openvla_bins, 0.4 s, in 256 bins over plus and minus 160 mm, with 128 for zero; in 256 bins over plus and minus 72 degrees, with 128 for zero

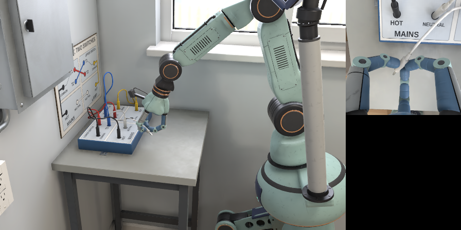R -94 54 1275, -34 83 44, 58 -18 79, 7, tips 0 -15 132, 8 7 131, -6 7 132. Base. Camera 1465, 1 -90 -43

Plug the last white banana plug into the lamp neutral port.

110 106 146 132 102 127 0 128 128 128 128 128 128 128 128 128 128 128 128
